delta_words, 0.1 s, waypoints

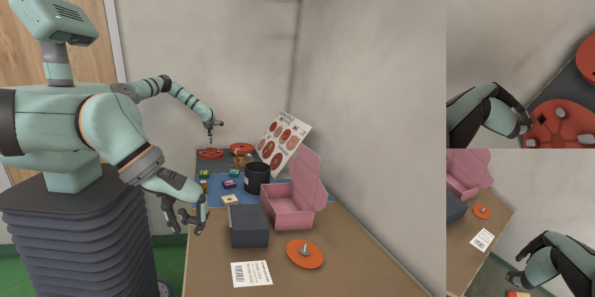R -58 245 270, 0 100 0, 99 0 -11, 11, tips 12 23 104, 13 56 105, 5 37 62. L -75 414 1222, 0 100 -1, 7 -1 -100, 4, tips 13 -27 104, 13 -50 105, 6 -37 53. Base. Camera 509, 0 36 93, 100 0 0

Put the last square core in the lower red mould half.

R near 1 tipaway 0 open 1t500500500i500500500m500500500 L down 32 away 18 tipaway 0 close 3t501490497i502509497m500500500 B500500500
